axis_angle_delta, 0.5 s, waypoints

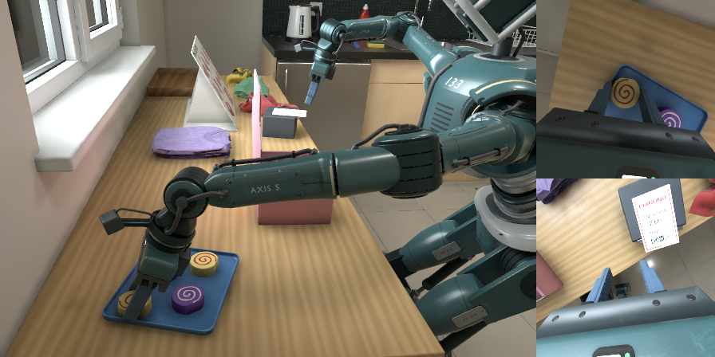R 457 -277 152, 25 0 -97, -1 -100 0, 50. L 625 557 26, 42 15 -89, 35 -94 0, 48. Base. Camera 332 1012 488, 17 -88 -43, -98 -21 4

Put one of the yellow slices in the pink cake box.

right position: 0.1 0.0 0.0; rotation: -0.43 0.90 0.00 0.1
left position: -0.1 -0.2 2.8; rotation: -0.84 0.54 0.00 0.9; gripper: 4.3
base: 0.0 0.0 0.0
